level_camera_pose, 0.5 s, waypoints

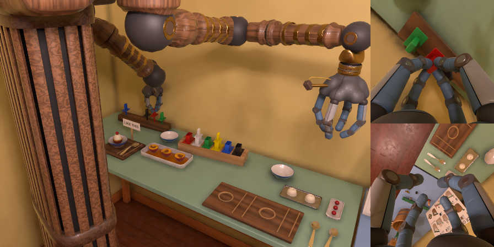R 470 427 858, 0 100 0, 72 0 70, 55, tips 0 -37 179, 27 0 179, 0 37 179, -27 0 179. L -190 768 1811, 3 100 5, -48 6 -88, 17, tips 0 18 178, 12 0 178, -1 -18 179, -12 0 178. Base. Camera 898, 0 43 90, 100 -1 0
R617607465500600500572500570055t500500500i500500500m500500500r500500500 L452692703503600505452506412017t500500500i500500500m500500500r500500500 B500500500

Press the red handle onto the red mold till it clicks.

R617607464500600500572500570055i499500500 L454672700503600505452506412002t500468477i455500460m501547461r544500461
